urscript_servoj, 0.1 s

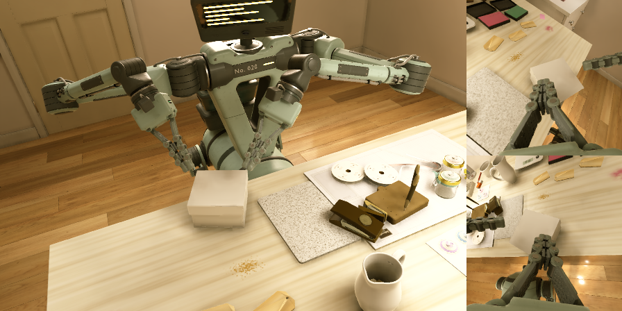R joints 95 101 -64 138 -79 73 61, 426 -308 129, 60 25 -76, -19 -88 -43, 0. L joints 89 19 -70 110 -103 64 55, 490 -178 128, 27 -69 -67, -68 -63 38, 0. Torso joints 175. Camera 1090 -404 609, -78 24 -58, 36 93 -9
servoj([1.6597, 1.7553, -1.1200, 2.4035, -1.3859, 1.2676, 1.0599]) # right
rq_move(255) # right
servoj([1.5549, 0.3392, -1.2294, 1.9268, -1.7903, 1.1197, 0.9631]) # left
rq_move(255) # left
set_torso([0.175])

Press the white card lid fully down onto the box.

servoj([1.7943, 1.8224, -1.1168, 2.4094, -1.2721, 1.3692, 1.0146]) # right
rq_move(167) # right
servoj([1.5764, 0.4301, -1.1746, 1.9890, -1.7085, 1.1555, 0.9388]) # left
rq_move(167) # left
set_torso([0.177])
